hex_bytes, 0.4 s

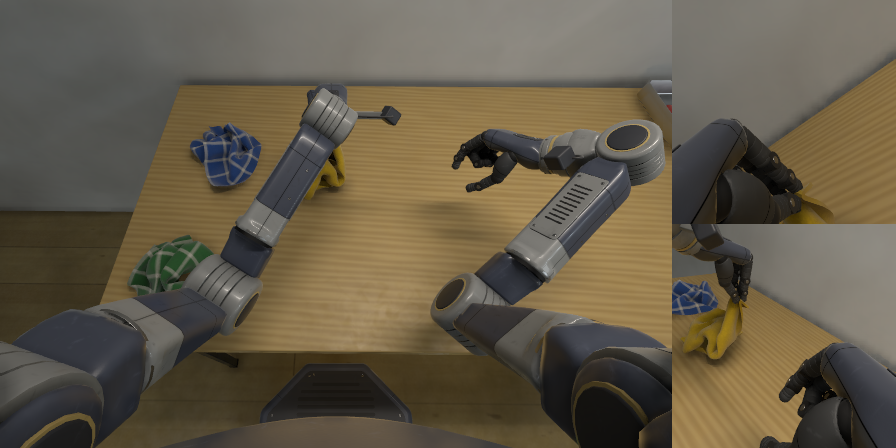R 244 497 390, -45 89 -3, -39 -17 90, 21, tips 15 21 124, 15 72 125, 6 43 75, -10 40 66, -21 39 60. L 1 515 546, 0 96 29, 2 29 -96, 0, tips 15 -38 125, 23 -50 126, 5 -49 126, -13 -47 122, -28 -49 109. Base. Head 0 60. Camera 1479, 0 87 49, 100 0 0

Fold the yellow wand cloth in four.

804801801800800800C788008008008008008008008008008008008008008008007427B45239BB84C89FFFF800800800800800800800800800800800800800800800800800800800800
